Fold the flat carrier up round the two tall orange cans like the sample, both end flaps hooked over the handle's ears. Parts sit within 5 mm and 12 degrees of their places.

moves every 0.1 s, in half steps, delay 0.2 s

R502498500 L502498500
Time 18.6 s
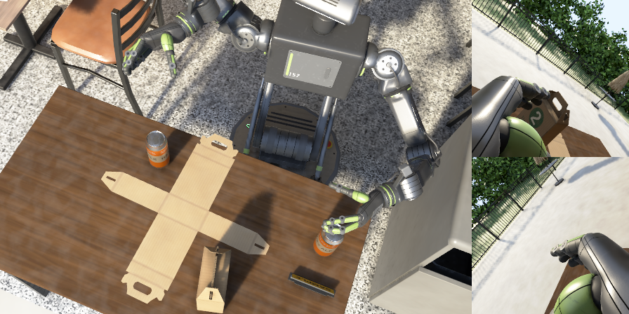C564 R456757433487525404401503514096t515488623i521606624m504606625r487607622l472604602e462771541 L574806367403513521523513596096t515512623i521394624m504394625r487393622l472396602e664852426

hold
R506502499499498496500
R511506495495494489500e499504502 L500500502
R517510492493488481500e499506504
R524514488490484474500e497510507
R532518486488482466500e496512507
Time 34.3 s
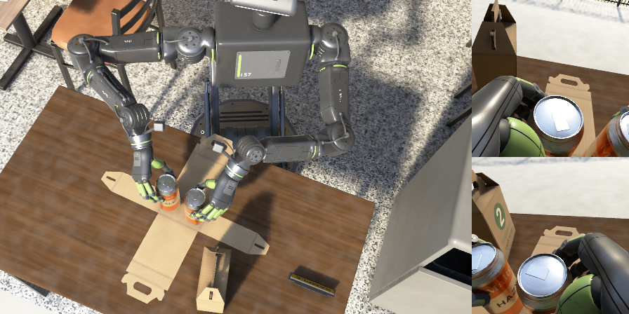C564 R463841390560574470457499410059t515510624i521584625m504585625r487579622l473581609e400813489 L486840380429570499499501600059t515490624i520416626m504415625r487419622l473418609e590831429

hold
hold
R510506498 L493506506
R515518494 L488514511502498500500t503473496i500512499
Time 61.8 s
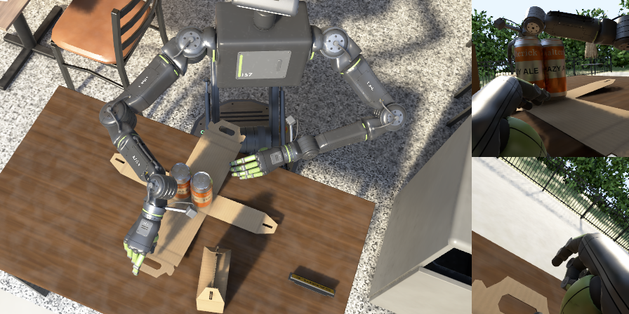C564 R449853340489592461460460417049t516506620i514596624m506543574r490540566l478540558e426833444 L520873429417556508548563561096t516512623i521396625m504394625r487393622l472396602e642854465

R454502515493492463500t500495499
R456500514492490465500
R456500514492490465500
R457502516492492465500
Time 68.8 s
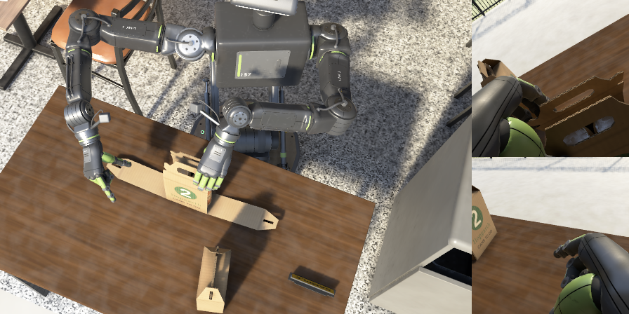C564 R428840396563574477473493404072t515488623i516606624m506543574r490540566l479539559e400804505 L490823395481598500534507594045t515485625i521426625m504424625r487426622l473423609e582797430

R435532565499492504500 Lt501480494i499524494m500514498r500512500l500513500
R440540559499494504500 Lt501479493i499523493m500514497r500512500l500512500
R455550545499496504500 Lt502478493i500521493m500511498r500509500l500509500
R472560531499496502500e498534509 Lt502477492m500509498r500506500l500506500
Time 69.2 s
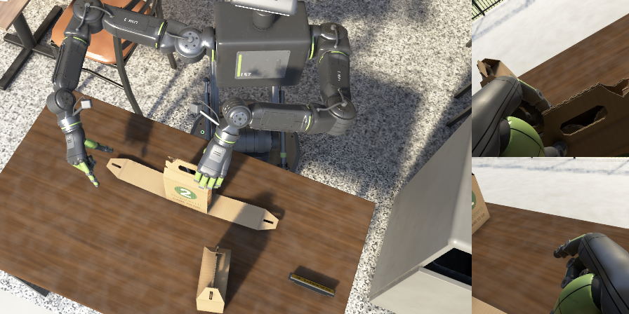C564 R413847410563575479478491403072t515488623i516606624m506543574r490540566l479539559e402804516 L490823395481598500534507594022t515473623i520437624m504435624r487435622l473433610e582797430

R488568517e495542497 Lt502477492i500518494r500505500l500505500
R497570507e496540493 Lt502475491i499518494m501508498r500504500l500504500e496500501
R500566502e498538490 Lt502475491i498519493m501509497r501504499l500504500e496500501
R502552501e498532490 Lt501474491i498520493m501510498r501505499l500504500e496498501
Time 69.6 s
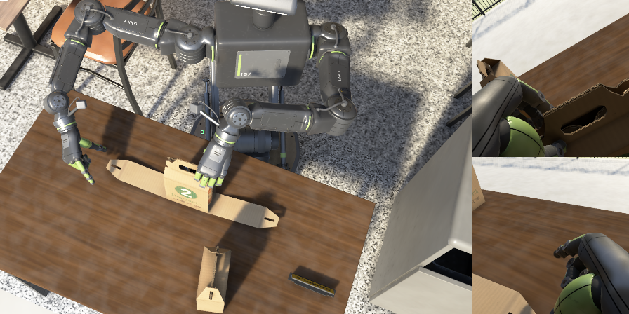C564 R407859416562576480481490402072t515488623i516606624m506543574r490540566l479539559e402810520 L490823395481598500534507594017t516472623i522441624m504440624r487442622l473440610e582797429

R502530501 Lt501475492r501506498l500504500
Lt501478493i500515495m500507498r500504498
Lt501483495i501510496m500505498r500503499
Lt500489497i501507498m500503499r500502499
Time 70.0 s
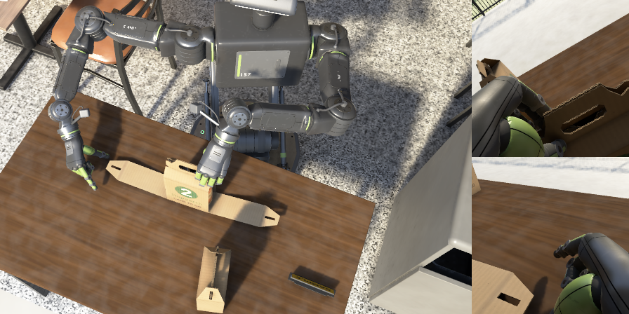C564 R407871416562576480481490402072t515488623i516606624m506543574r490540566l479539559e402816519 L490824395481598500534507594012t515470624i520444625m505444625r487446622l473445610e582797429

Lt499493498i501505498m500502499r500501500
Lt499495499i500504499m500501500
L500494502t498495499i500503499
L500492502t499496499
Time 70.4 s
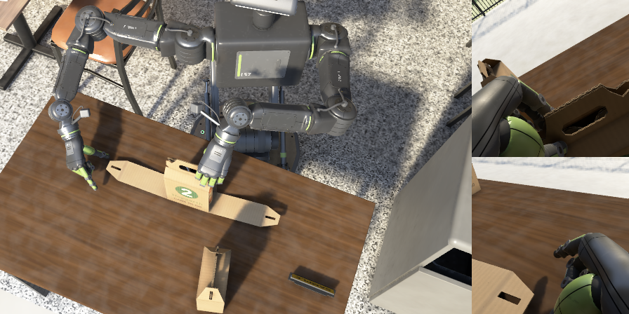C564 R407871416562576480481490402072t515488623i516606624m506543574r490540566l479539559e402816518 L490823395481598500534507594016t515473624i521443626m504442625r487445622l473446610e583797430

Lt499496499i499503499m500502499
Li499503499r501502499
Lt499495499m500502499
hold
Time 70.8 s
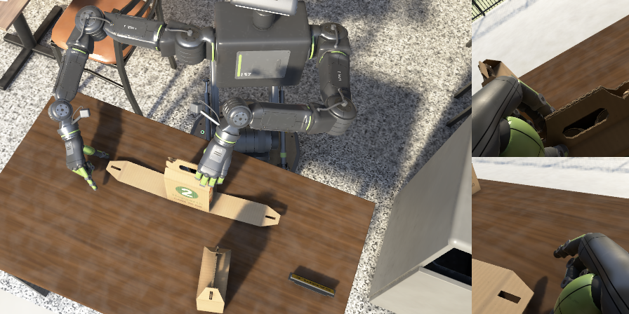C564 R407871416562576480481490402072t515488623i516606624m506543574r490540566l479539559e402816518 L490822394481598500534507594020t515477625i521442626m504442626r487444623l473446610e582797430

Lt500494499i500504499
Lt500492499i500505498
L501498504i500506498r500502499
L504504509500494500500i500505499e499492502
L508512515500490500500i500504499e503486503
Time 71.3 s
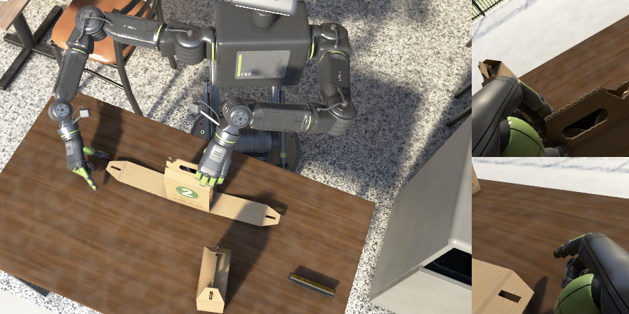C564 R407871416562576480481490402072t515488623i516606624m506543574r490540566l479539559e402816518 L490822394481598500534507594021t515477625i521442626m504442626r487444623l473446610e582797430

L505522513500492500500i500503499e503486503
L503532505t501495499e505488503
L502536501t501496499i500502499e503486503
L502538500i500502499e503488503
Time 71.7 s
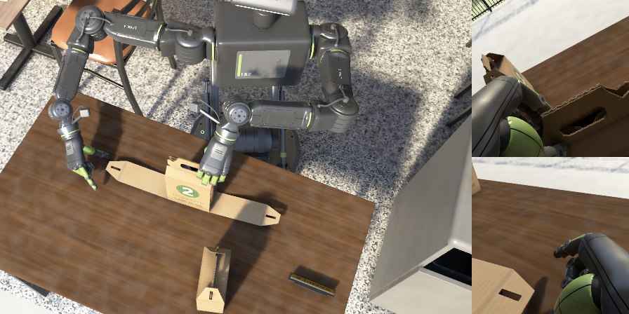C564 R407871417562576480481490402072t515488623i516606624m506543574r490540566l479539559e402816518 L491825396480598498530508595018t514475625i521443626m504442626r487444622l473446610e583794430

L502542500498498500500t500497499m500502499e500492502
L504540499494498501500t500494499i500503499e502496501
L504538499494498501500r501501500
L503534497494498501500t500493500i499505499m500502500
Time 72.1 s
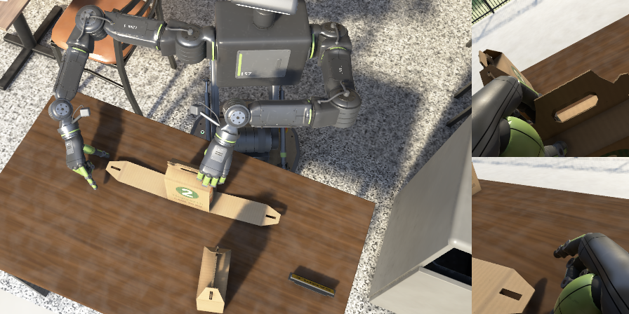C564 R407871417562576480481490402072t515488623i516606624m506543574r490540566l479539559e402816518 L491828396480598497529509595015t516473624i521443625m504444625r487445622l473446610e585790431

Lt500493499m500503499
L501532498498500500500t500492499i499507498m500504499
L502530500496498501500t500492498i500508497m500505498
L503524503490498502500t500491498i500509497r500504498
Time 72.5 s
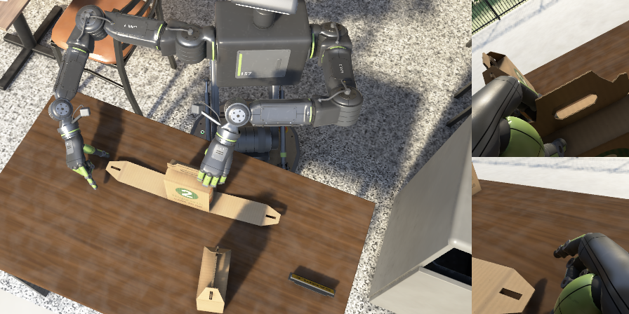C564 R407871417562576480481490402072t515488623i516606624m506543574r490540566l479539559e402816518 L491829396478597492528514595013t516470623i521442626m504442626r487443623l473446610e586789432

L503520503488498503500t500490498m500506498
L502516501488498503500t500489497i499510496
L502516501492498502500t501487497
L502518500496498501500
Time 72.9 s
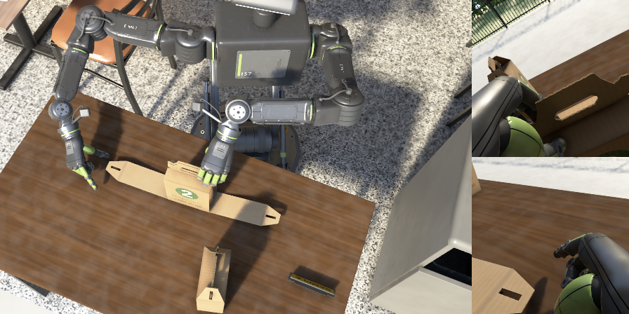C564 R407871417562576480481490402072t515488623i516606624m506543574r490540566l479539559e402816518 L491829397476596485527521594013t516470623i521442626m504442626r487443622l473446610e587789432

Lt501485496i499511496m500507497
Lt501484495
Lt502483495i499512496
L501500498500500500500t502482494
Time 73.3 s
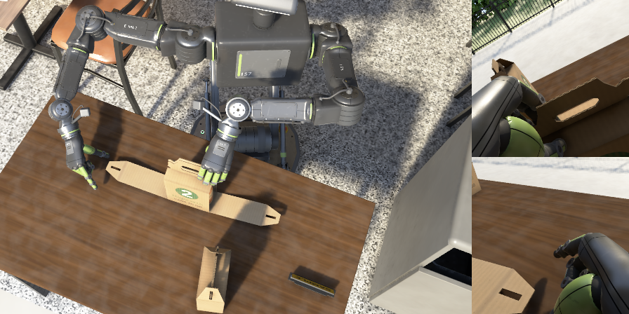C564 R407871417562576480481490402072t515488623i516606624m506543574r490540566l479539559e402816518 L491828397475595482526524594012t515470623i521443625m504442626r487443622l473446610e587789432

Lt502481494i500513495m501508497r501505498
Lt502481494i500514495m501509497l500503500
Li499513495m501508497
Lt501483494i499514495l500503499
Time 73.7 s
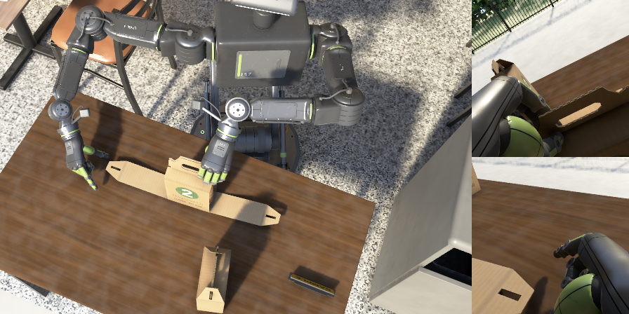C564 R407871417562576480481490402072t515488623i516606624m506543574r490540566l479539559e402816518 L490828396475595483526524594001t516462621i521447625m504446625r487446621l473446610e587788432

L502498500t501481492i498515494m500509496l500503499
Lt502480491i499516493m500510496
L502500500t502478491i498517493r501503499
Lt503477490i501517493m501510496
